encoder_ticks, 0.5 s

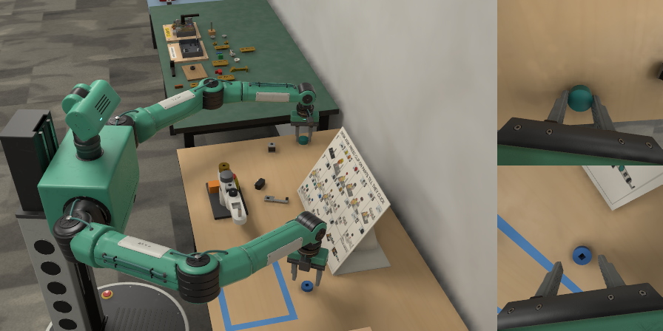R joints 99 29 -105 76 -80 81 -29, 705 -179 42, 0 0 -100, 96 -27 0, 60. L joints 92 49 -98 43 96 -85 -97, 716 604 20, 0 1 -100, -100 0 0, 39. Torso joints 493. Base. Camera 607 -1343 1325, -5 80 -60, 100 5 -1
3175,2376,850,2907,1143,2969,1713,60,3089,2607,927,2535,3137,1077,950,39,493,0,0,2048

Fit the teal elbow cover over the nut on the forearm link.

3176,2377,850,2908,1143,2969,1713,60,3158,2667,915,2724,3130,1039,1184,0,492,0,0,2048
